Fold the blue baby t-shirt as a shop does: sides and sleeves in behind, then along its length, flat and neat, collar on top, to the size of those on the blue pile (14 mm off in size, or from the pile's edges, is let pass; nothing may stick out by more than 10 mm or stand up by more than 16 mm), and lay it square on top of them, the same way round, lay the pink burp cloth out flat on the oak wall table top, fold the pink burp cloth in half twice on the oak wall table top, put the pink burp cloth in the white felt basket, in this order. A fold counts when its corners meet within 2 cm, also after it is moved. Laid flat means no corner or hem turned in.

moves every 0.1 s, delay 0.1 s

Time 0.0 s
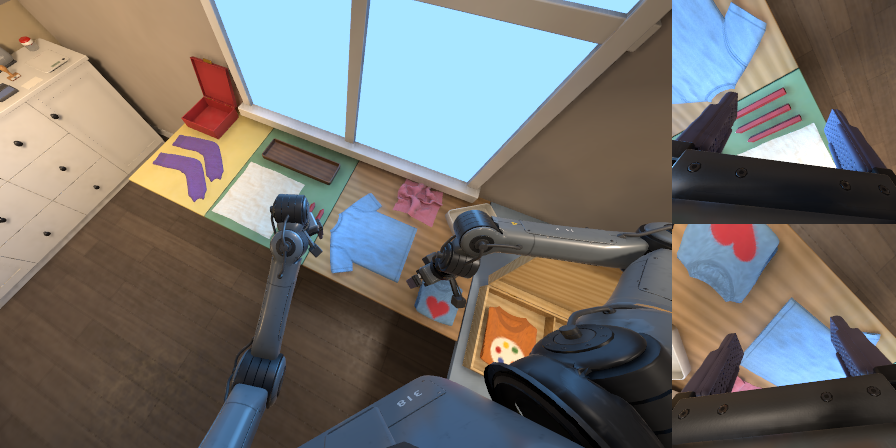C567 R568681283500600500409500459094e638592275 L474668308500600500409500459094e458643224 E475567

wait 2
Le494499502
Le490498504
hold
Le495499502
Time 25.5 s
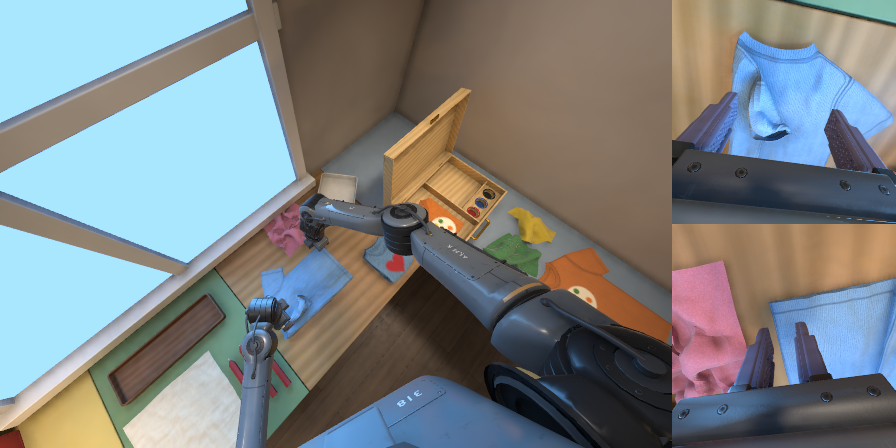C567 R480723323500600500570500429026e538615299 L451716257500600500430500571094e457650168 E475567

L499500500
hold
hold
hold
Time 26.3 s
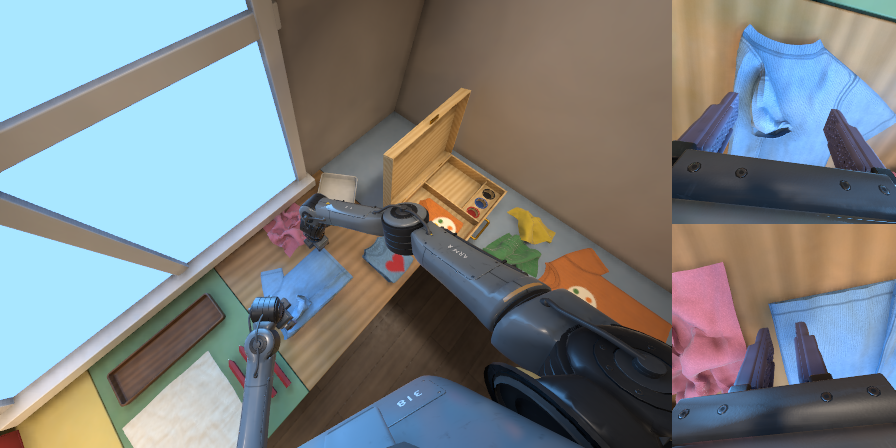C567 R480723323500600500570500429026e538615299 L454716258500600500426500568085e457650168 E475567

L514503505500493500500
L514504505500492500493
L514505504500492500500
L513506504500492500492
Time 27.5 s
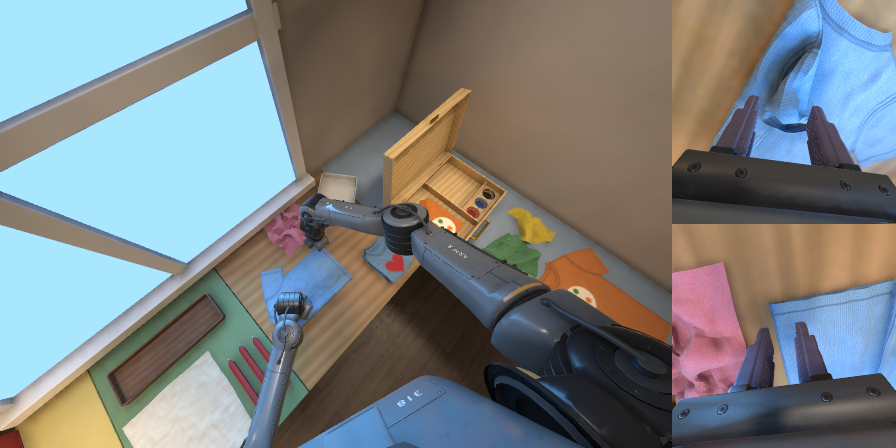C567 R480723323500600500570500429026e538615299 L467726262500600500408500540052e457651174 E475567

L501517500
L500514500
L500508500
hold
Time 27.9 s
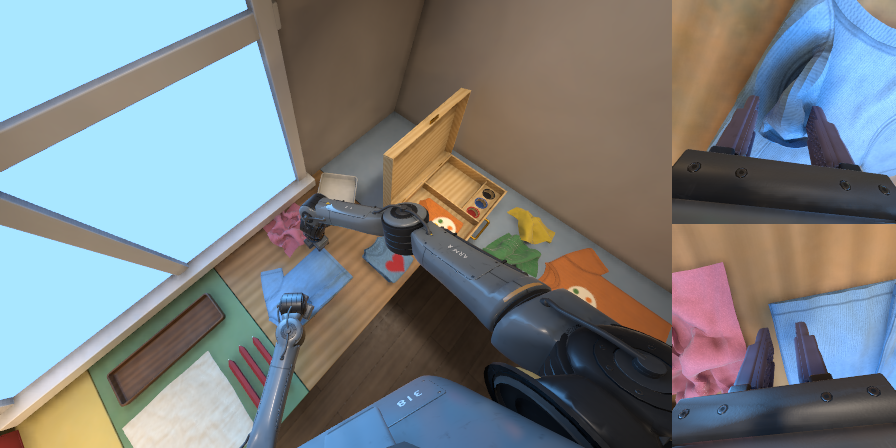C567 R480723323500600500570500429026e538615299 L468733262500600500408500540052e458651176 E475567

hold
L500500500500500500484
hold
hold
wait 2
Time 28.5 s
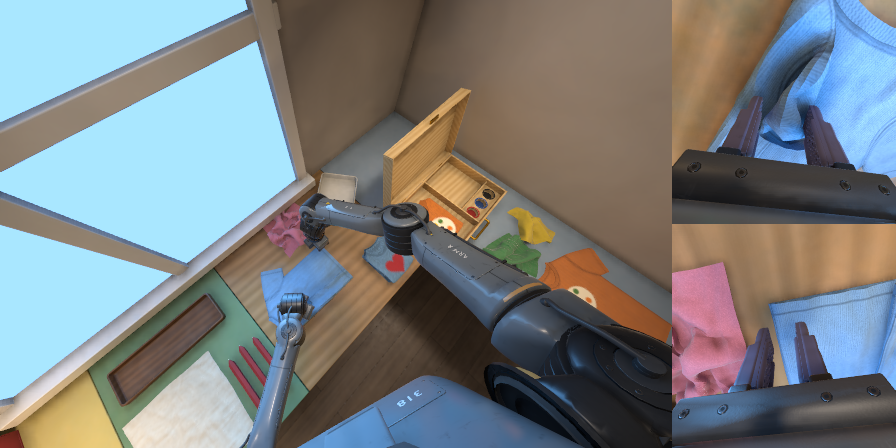C567 R480723323500600500570500429026e538615299 L468733262500600500408500540038e458651176 E475567

hold
L500500500500500500490
L500500500500500500490
L500500500500500500492
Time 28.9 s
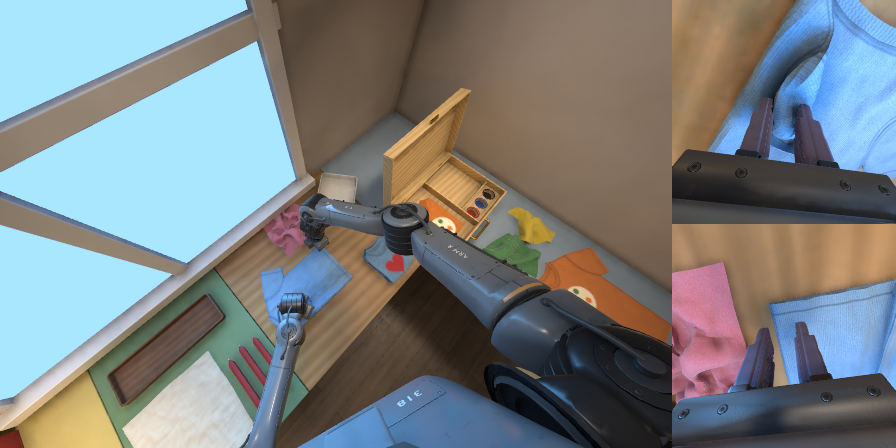C567 R480723323500600500570500429026e538615299 L468733262500600500408500540026e458651176 E475567

hold
hold
hold
L500500500500500500491
L500500500500500500491
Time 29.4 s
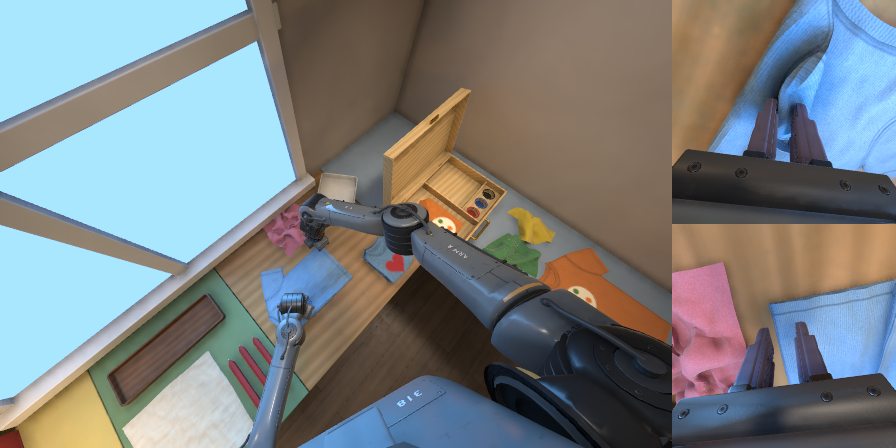C567 R480723323500600500570500429026e538615299 L468733262500600500408500540011e458651176 E475567

L500500500500500500495
hold
hold
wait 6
Le494501500
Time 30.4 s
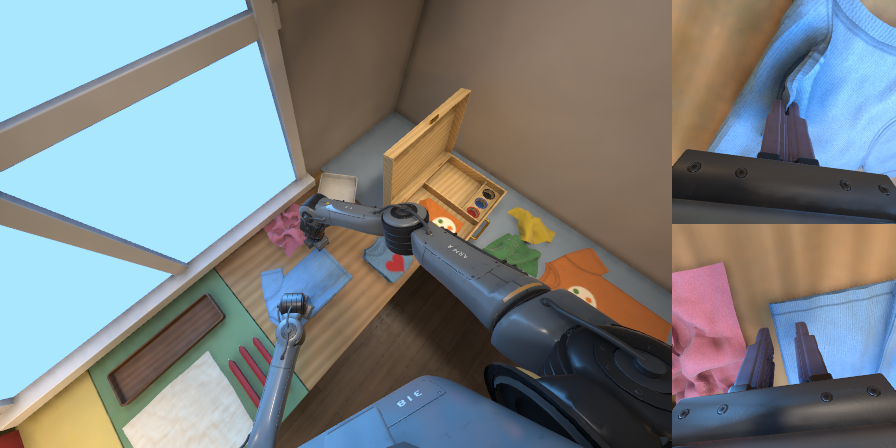C567 R480723323500600500570500429026e538615299 L468733262500600500408500540003e458651176 E475567

Le488501500
Le486500501
Le487499503
Le487499504
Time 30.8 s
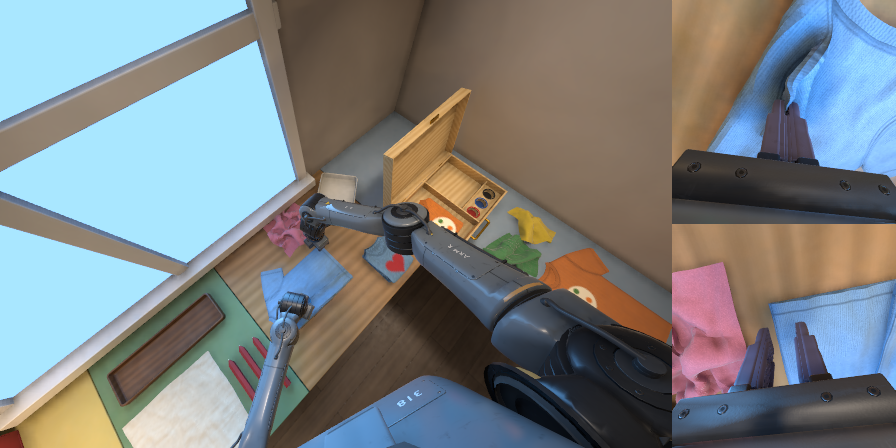C567 R480723323500600500570500429026e538615299 L468733262499600500408499540003e452651177 E475567

Le487500506
Le487500507
Le488499508
L500497500500498498500
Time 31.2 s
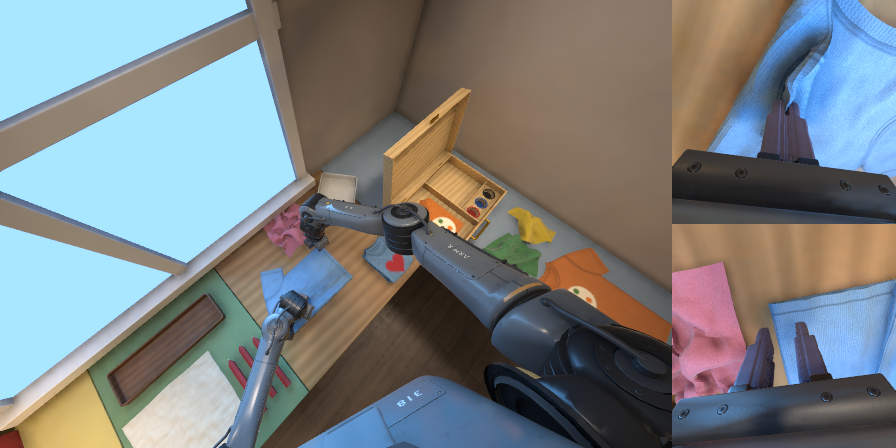C567 R480723323500600500570500429026e538615299 L468733262499600500408499540003e446651180 E475567

L498494501500495496500e506500497
L498493501500493496500
L495493502500493496500
L493493503500493496500
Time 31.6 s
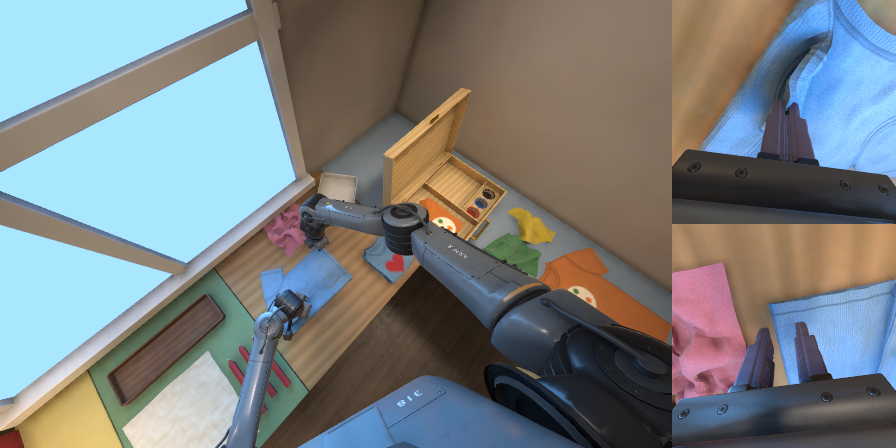C567 R480723323500600500570500429026e538615299 L466730263505600501405505531003e450651179 E475567

L491494503500493497500
L489495504500493497500
L488496504500493496500
L487497504500493496500
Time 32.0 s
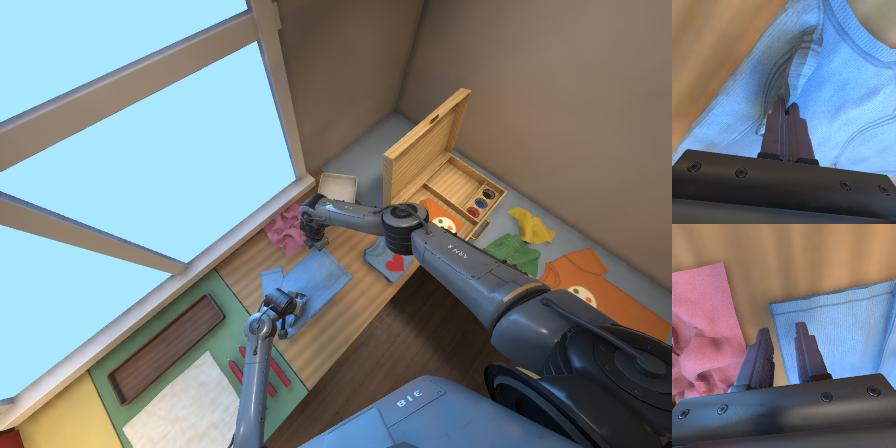C567 R480723323500600500570500429026e538615299 L462728264511599502403510521003e457651179 E475567

L487498505500494496500
L487500505500494496500
L487501505499493496500
L487501505499493497500
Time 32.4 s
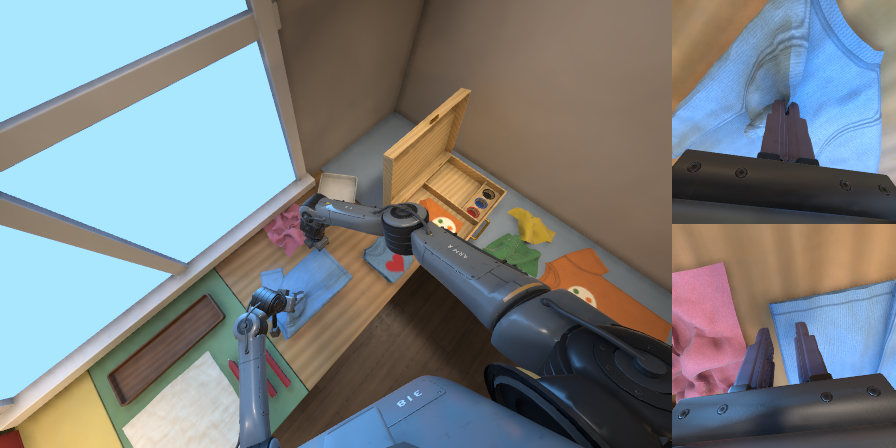C567 R480723323500600500570500429026e538615299 L456728266517598502402517511003e462651182 E475567

L488502505500493497500
L488504504500493496500
L490505503499494496500
L491505504499494496500
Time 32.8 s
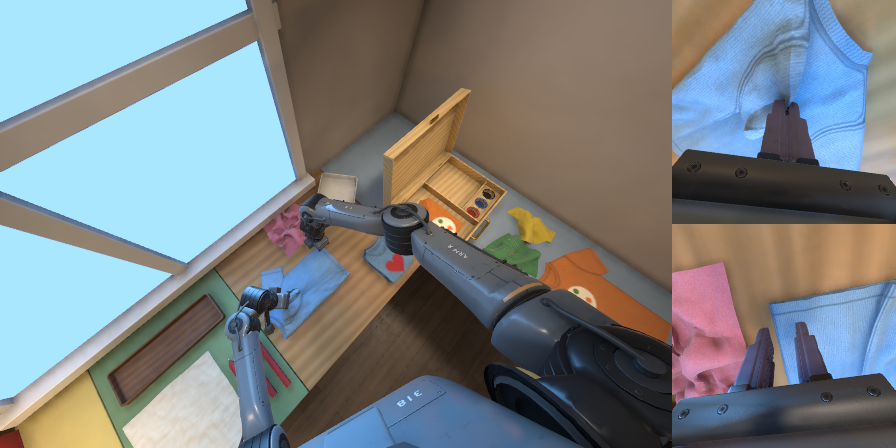C567 R480723323500600500570500429026e538615299 L451729268522597504402522502003e463651186 E475567

L493506503499493496500
L495507501499493496500
L497507501499494496500
L499505501499496497500
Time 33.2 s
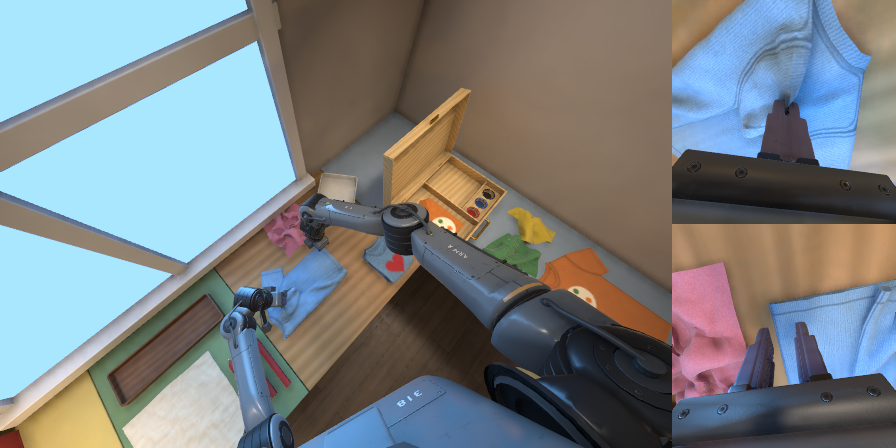C567 R480723323500600500570500429026e538615299 L449732269528596505404528492003e464651190 E475567

hold
hold
hold
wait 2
Le492501500
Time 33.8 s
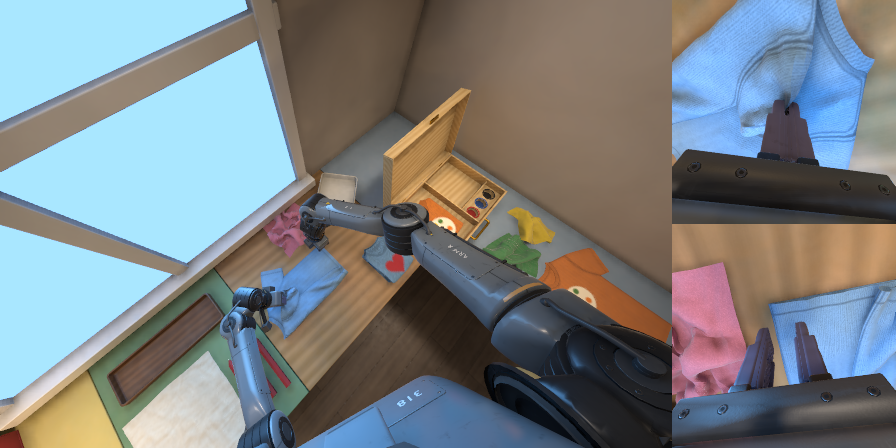C567 R480723323500600500570500429026e538615299 L448733269529595505405530490003e465651192 E475567

Le484502500
Le480501500
Le479500501
Le477500501
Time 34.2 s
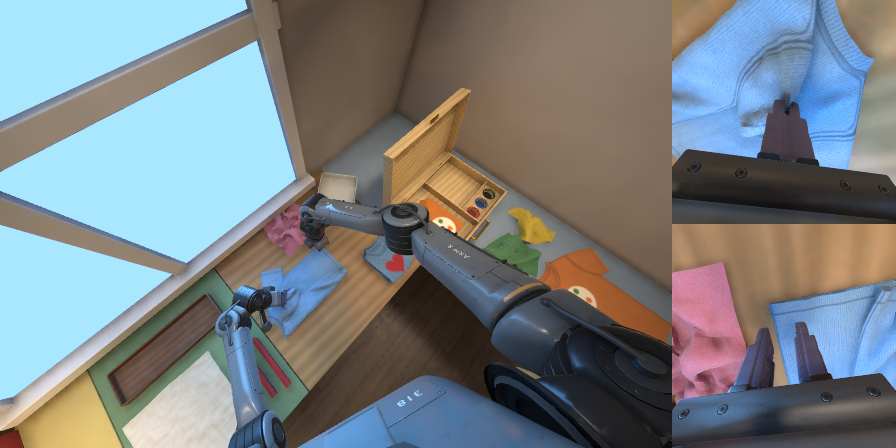C567 R480723323500600500570500429026e538615299 L448732269529596505405529490003e456651192 E475567

Le476499501
Le474498501
Le473497501
Le472496501
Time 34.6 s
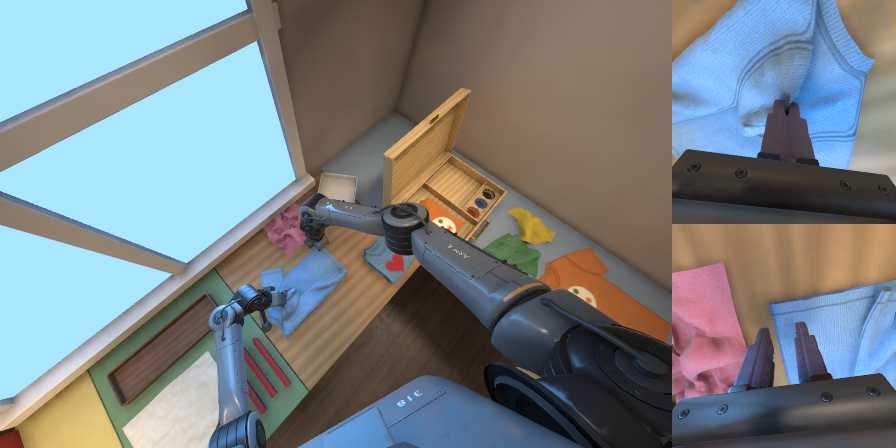C567 R480723323500600500570500429026e538615299 L448733269529596505405529490003e448651192 E475567

Le472495502
Le472494502
Le472492503
Le472491504
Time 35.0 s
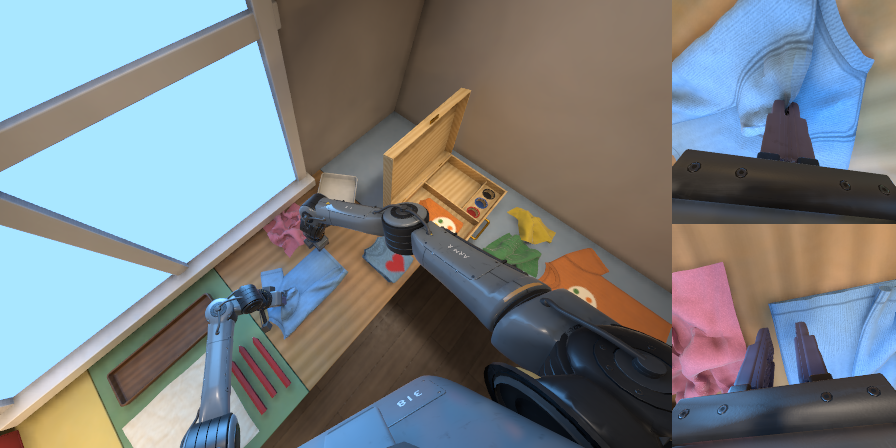C567 R480723323500600500570500429026e538615299 L448732269529596505405529490003e433648192 E475567

Le473490505
Le474489506
Le475488507
Le475488508
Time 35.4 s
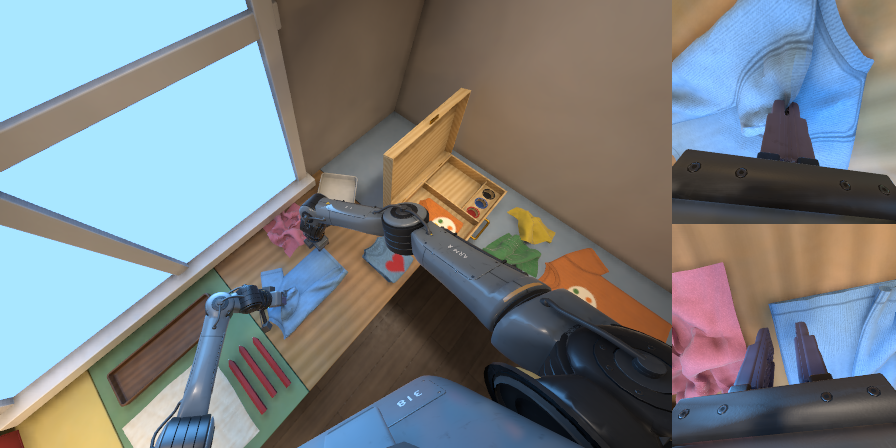C567 R480723323500600500570500429026e538615299 L448733269529596505405529490003e424644194 E475567

Le477487509
Le478486511
Le479485512
Le481485512
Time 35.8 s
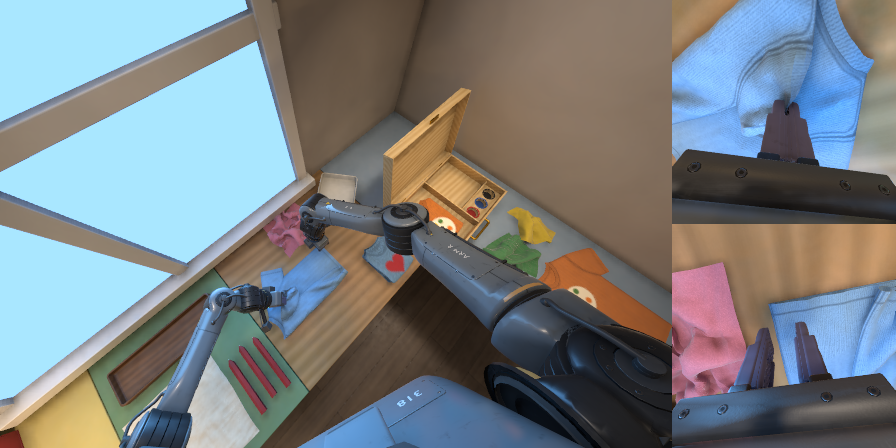C567 R480723323500600500570500429026e538615299 L448733269529596505405529490003e411637199 E475567

Le483485513
Le485485513
L501497498499501500500
L504493496498502501500
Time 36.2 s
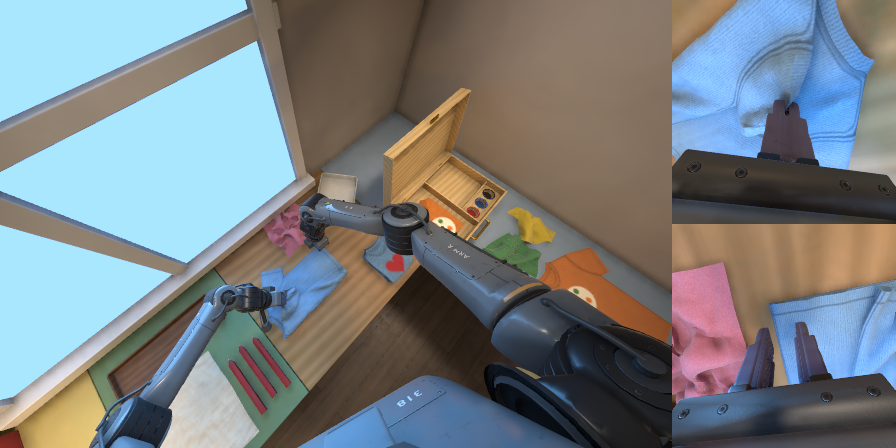C567 R480723323500600500570500429026e538615299 L448732269529596505405529490003e405631204 E475567

L506490495498503502500e497496503
L507488495498504502500
L508488493498505502500
L510489491497506501500
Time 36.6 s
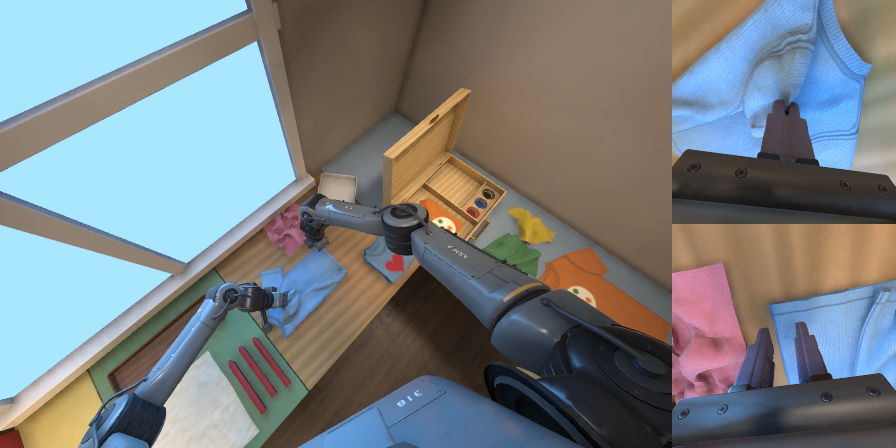C567 R480724323500600500570500429026e538615299 L451729267527596501404527493003e404630205 E475567

L511489490497505501500
L512490491498504502500e498497505
L513491490e497497503
L512492490499501500500
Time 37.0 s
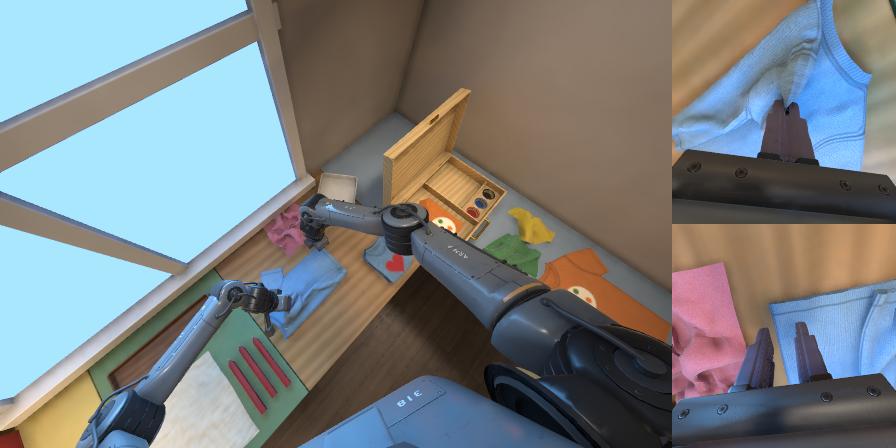C567 R480724323500600500570500429026e538615299 L456724263524597496403524500003e404629207 E475567

L512494489
L512495490
L511496491
L508498493
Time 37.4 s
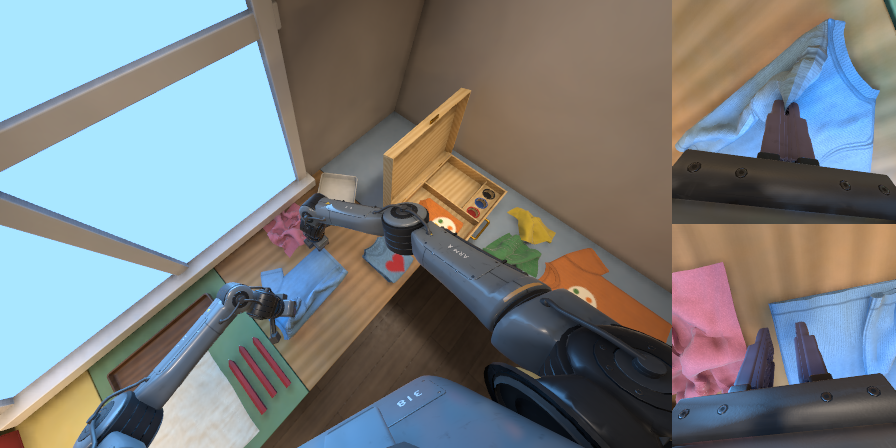C567 R480723323500600500570500429026e538615299 L461721259524597495403524500003e403629205 E475567

L505499496
hold
L500500500
hold
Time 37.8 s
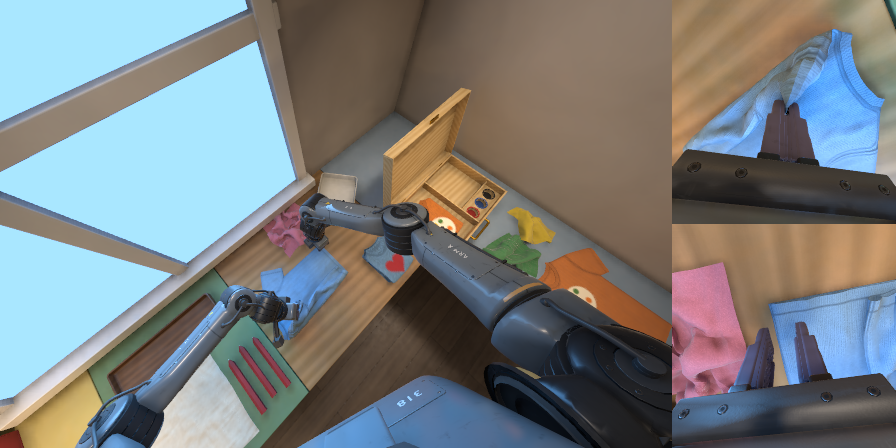C567 R480723323500600500570500429026e538615299 L463720257524597495403524500003e404630204 E475567

hold
R504501495
R508502490
R512503486
R514504484500500500503
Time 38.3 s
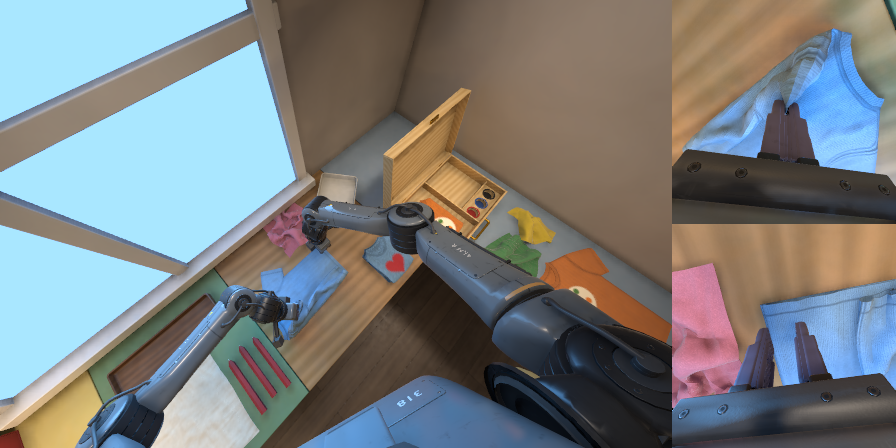C567 R483724320500600500570500429026e544616300 L463720257524597495403525500003e404630204 E475567

R516505482
R517505480e522503504
R517504480
R517504481
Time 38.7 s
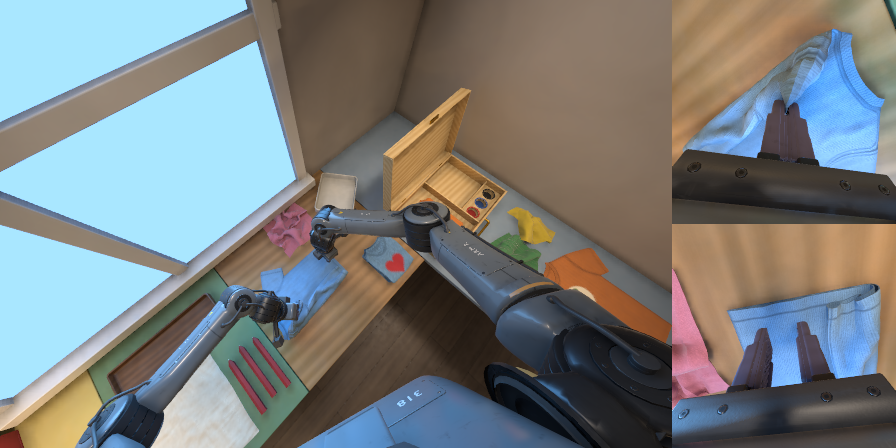C567 R491726311500600500570500429029e554618302 L463720257524597495403525500003e404630204 E475567

R516505481
R515504482
R512503486
R510503490
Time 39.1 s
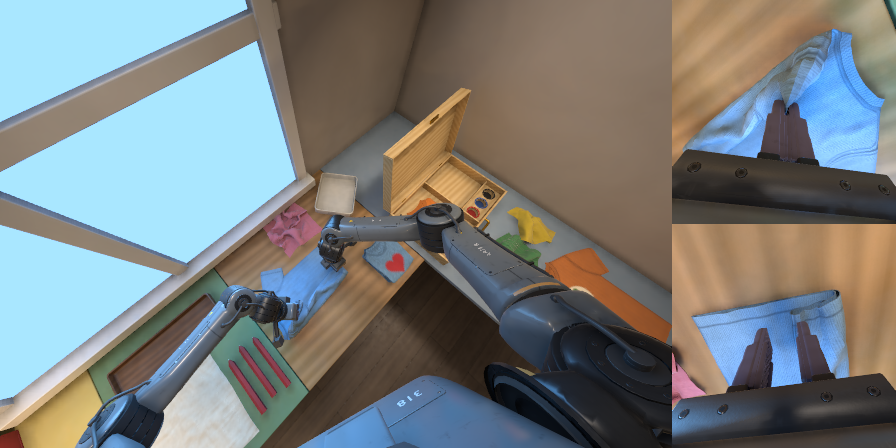C567 R497728304500600500570500429029e560620301 L463720257524597495403525500003e404630204 E475567

R505501494
hold
R500500500
hold
hold
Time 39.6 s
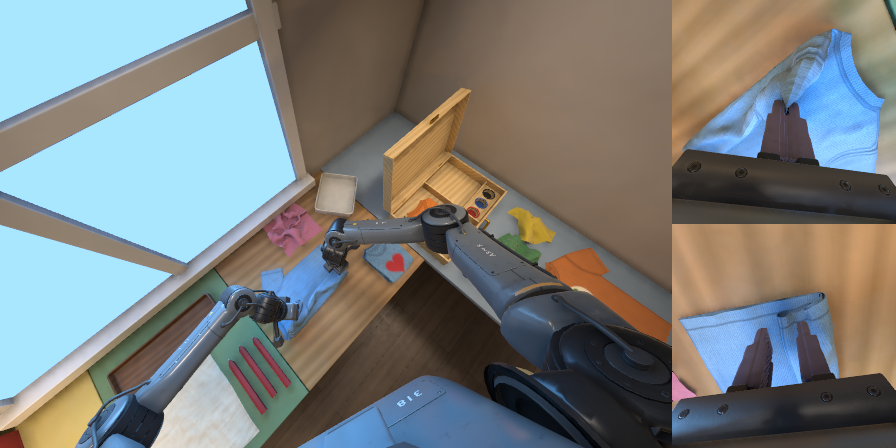C567 R499728302500600500570500429029e563620301 L463720257524597495403524500003e404630204 E475567

R500503500
R500506500
R499509500
R499510500
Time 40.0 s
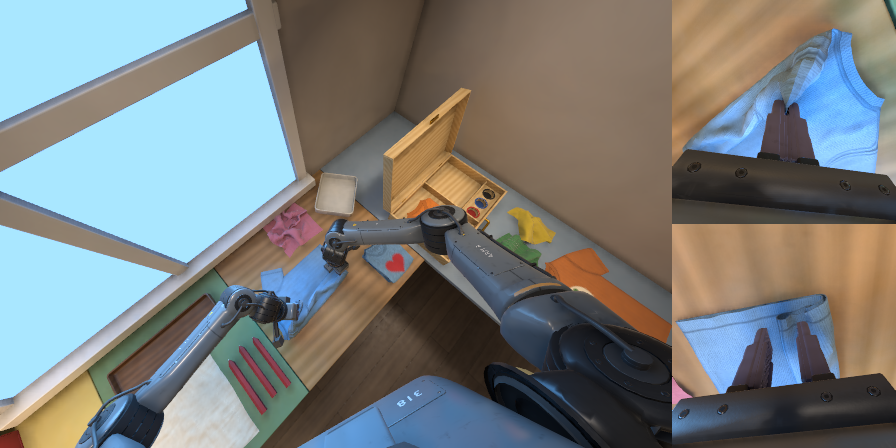C567 R499730302500600500570500429029e562621300 L463720257524597495403524500003e404630204 E475567

R499511500
R499510500
R499508500
R500507500
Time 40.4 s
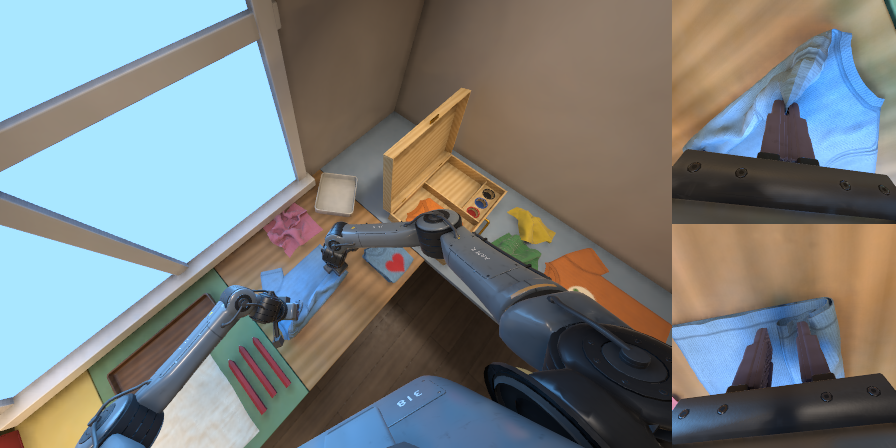C567 R498735302500600500570500429029e560623299 L463720257524597495403524500003e404630204 E475567

hold
R500501500
R500500500500500500493
hold
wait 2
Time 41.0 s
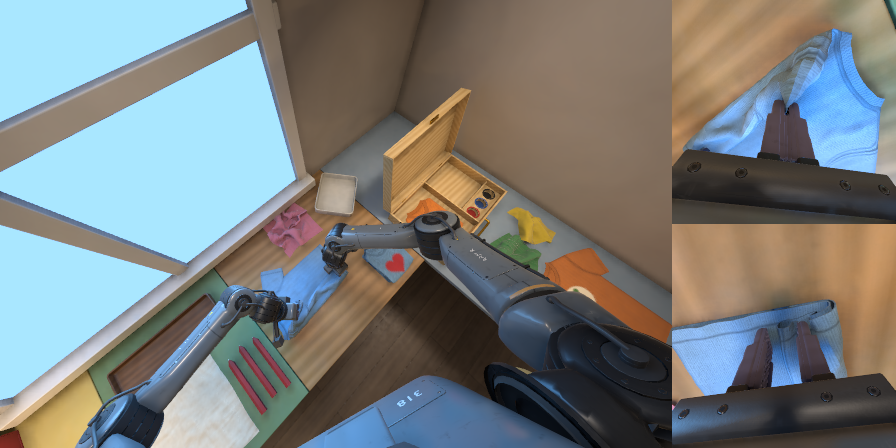C567 R498736302500600500570500429029e560623298 L463720257524597495403524500003e404630204 E475567

hold
hold
R500500500500500500492
hold
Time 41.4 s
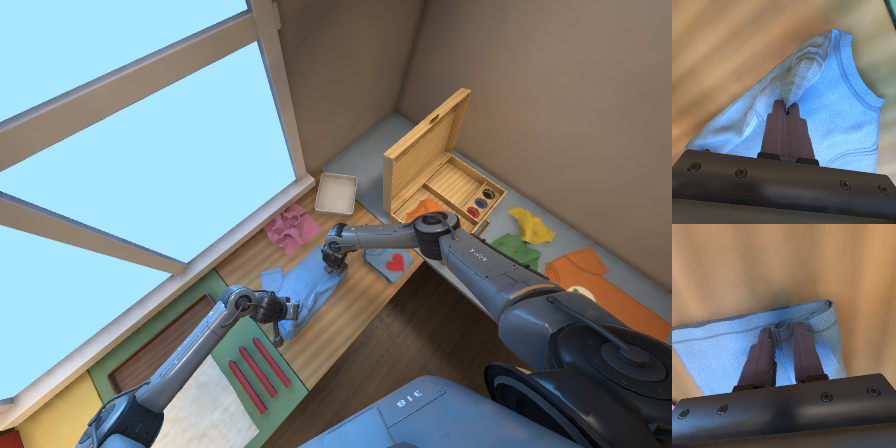C567 R498736302500600500570500429022e560623298 L463720257524597495403524500003e404630204 E475567

R500500500500500500493
R500500501500500500493
R500500501500500500495
hold
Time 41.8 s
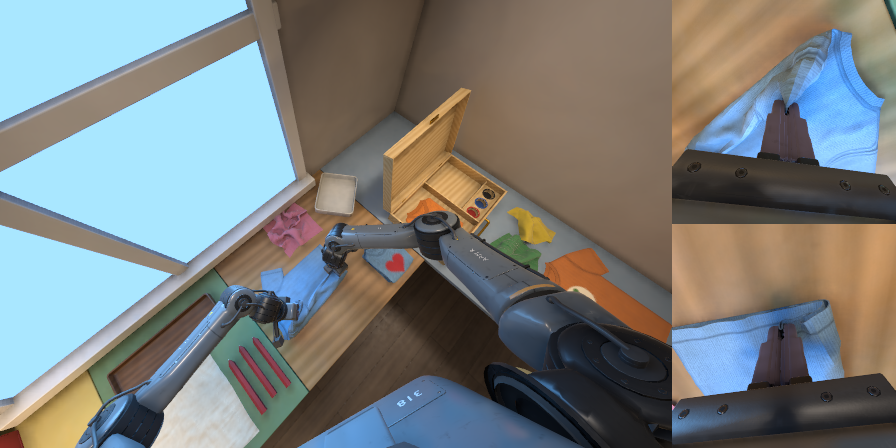C567 R498736302500600500570500429003e560623298 L463720257524597495403524500003e404630204 E475567

hold
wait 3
R501495499 L501500499
R502490499 L502499498501501501500
R504486499 L503499498
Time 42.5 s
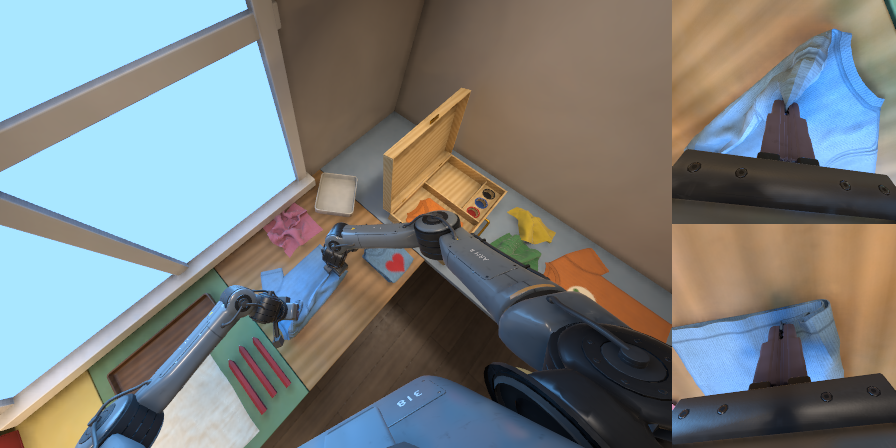C567 R499734302500600500570500429003e561623299 L463720256524597495403524501003e404630204 E475567

R506484499 L502499498501501502500
R506484498 L502499497501501502500
R508485497 L503499497501502502500
R509488494 L504499496501502502500
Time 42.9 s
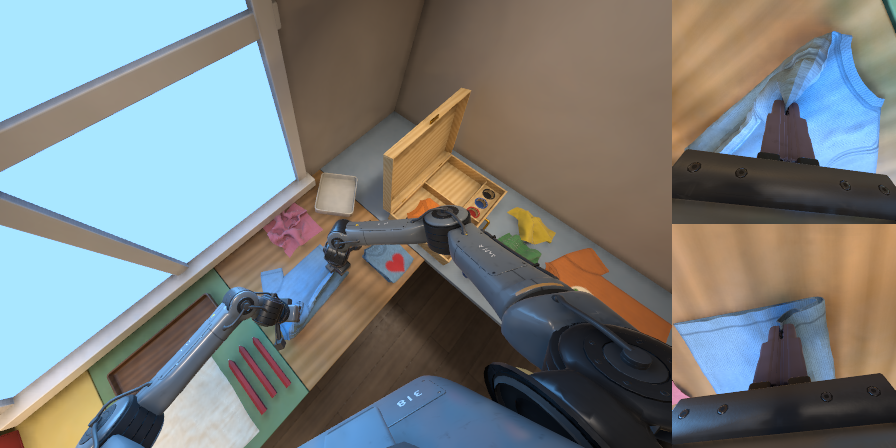C567 R501728302500600500570500429003e565621301 L464719256522597496402522502003e404630204 E475567

R509492494 L504498497502501502500
R510496493 L503498496502501502500
R510499492 L503498496501502502500
R511501491 L504499497501502502500
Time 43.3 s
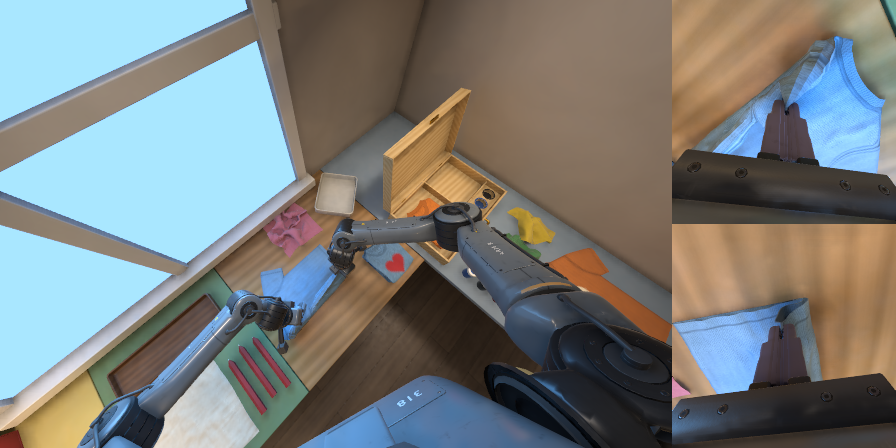C567 R505724298500600500570500429003e572619302 L466719254518598498402519505003e404631203 E475567

R512503491 L504499498501502502500
R512505491 L503499497501502502500
R511506491 L502498497
R509506491 L502499498501501501500
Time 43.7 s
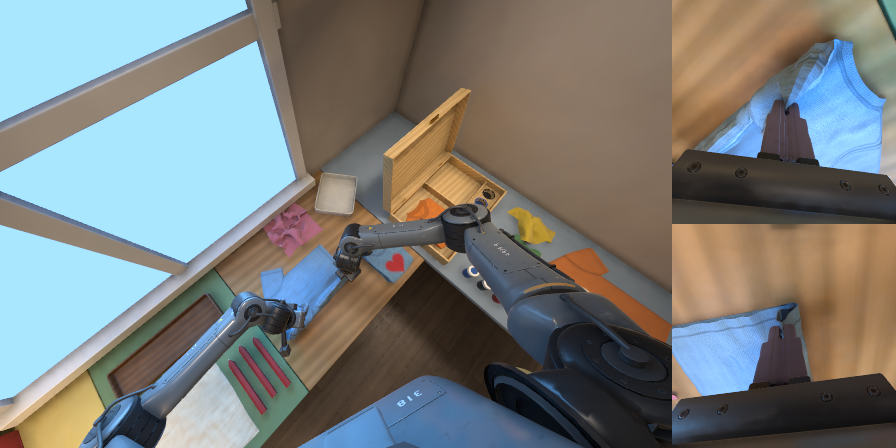C567 R510725295500600500570500429003e575620301 L467718253516599499402516508003e404631203 E475567

R508506493 L501499498
hold
L501500500
R499500500
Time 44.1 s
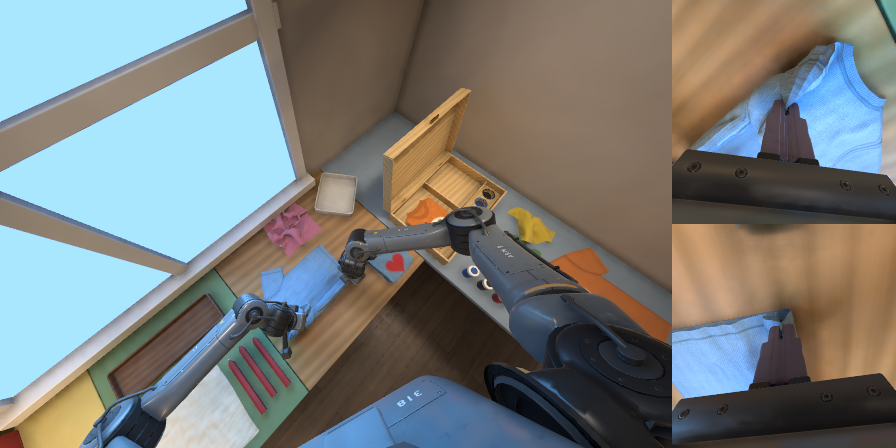C567 R513728292500600500570500429003e578621300 L468718252515599500402515509003e404631203 E475567

L500500500
hold
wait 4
R499500501500500499500 L497502503
R499500501499500498500 L494504506500501499500
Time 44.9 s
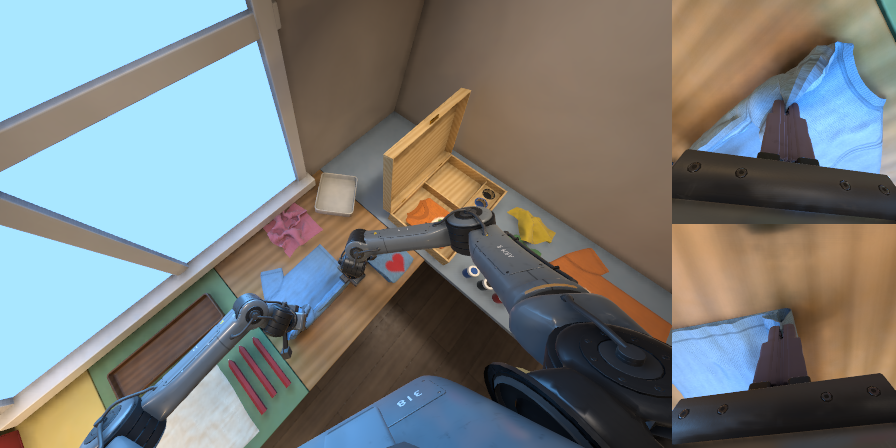C567 R513728292500600500570500429003e577621300 L468718252515599500402515509003e404631203 E475567

R498500502498500498500 L491505509499502499500
R498501502497500498500 L489506511498501499500
R497502503497500497500 L490508512498501498500
R497503503497500496500 L489510510498502497500
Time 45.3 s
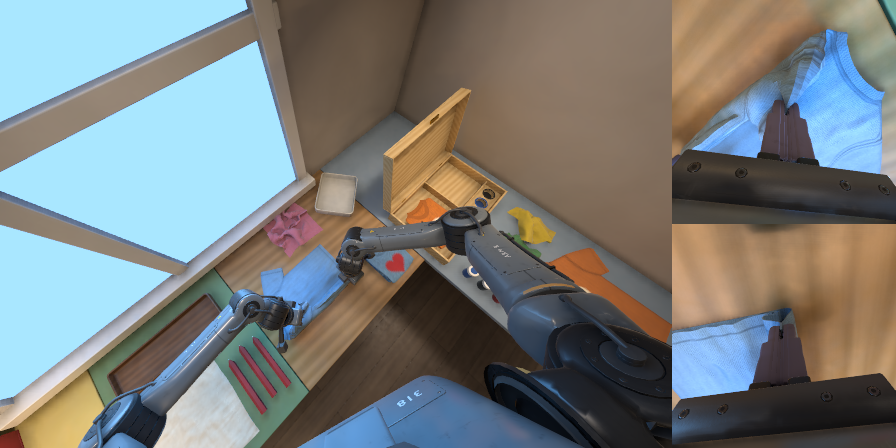C567 R512728293504600496570495429003e573621300 L464720256517599497402517511003e405630205 E475567

R497504502496500497500 L489511509498502497500
R497504503496500497500 L491511509498502496500
R498505503497501496500 L493512509498503495500
R497505503497500496500 L493512507498503495500
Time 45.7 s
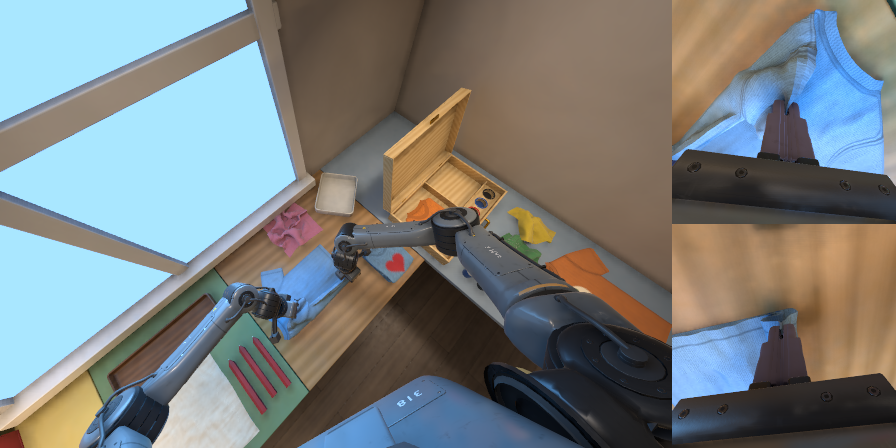C567 R511730294508599492570488429003e569622300 L460725260521597494403522513003e405630208 E475567

R497506502497500497500 L494512505497502495500
R498506502497500497500 L495511505498502495500
R499505502498500498500 L497509504498502496500
R498504502498500499500 L497507502499501497500
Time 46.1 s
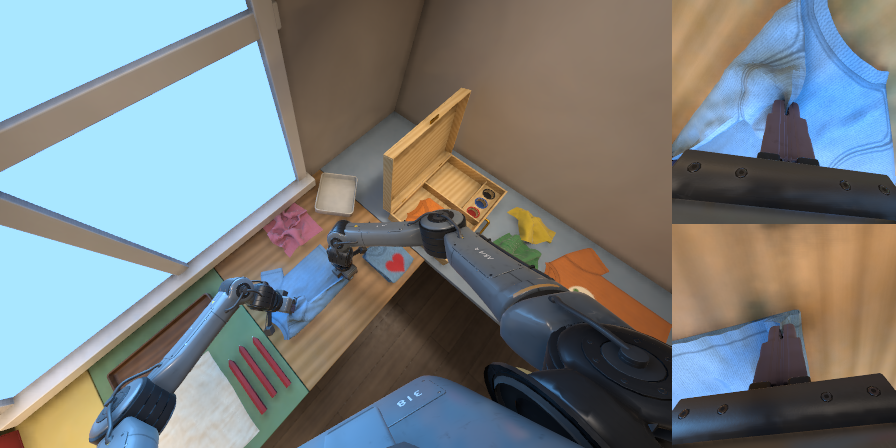C567 R510732295514598487569481430002e561623299 L457731263529595489406531516003e408631212 E475567

R500503501 L499504502
L500502500
hold
R500500500
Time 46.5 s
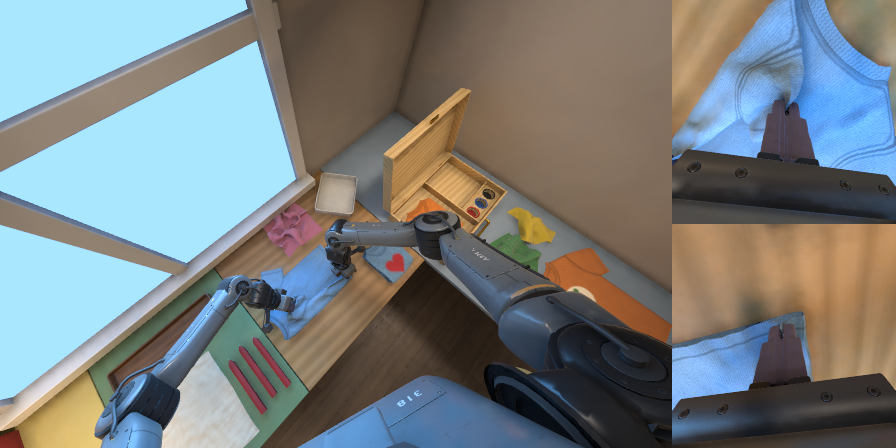C567 R510733296514598485569480430002e560623298 L457732263531594488407533516003e409631213 E475567

R500500500500500500533 L499500500499500500540
R499500501501500500500 L497500501500501502540
R498500503502500502500 L495499502502501504540
R497499503503500503500 L493499501503502505540
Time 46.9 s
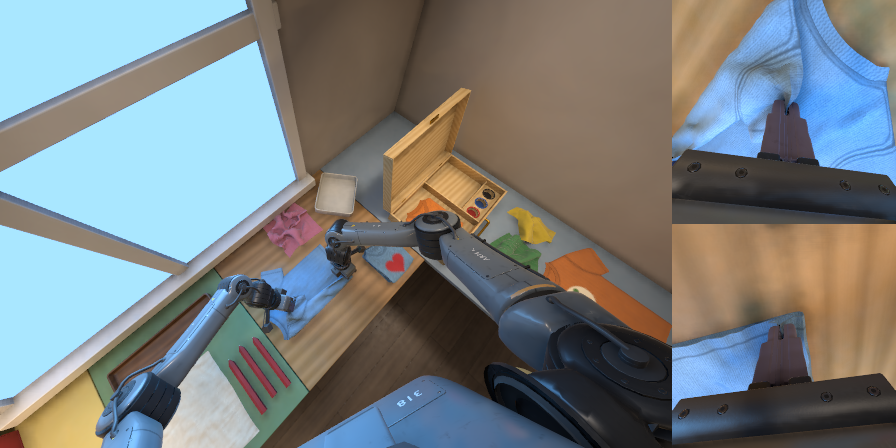C567 R509733296514598486569480430009e560623298 L456732263530595488407532517003e409631213 E475567

R497499503504500503500e507497504 L492500501503502506540
R496499504504500504500 L492499502503502506540
R496499505504500504500 L492499502504502506527
R497499504503500503500 L493499502503502506500
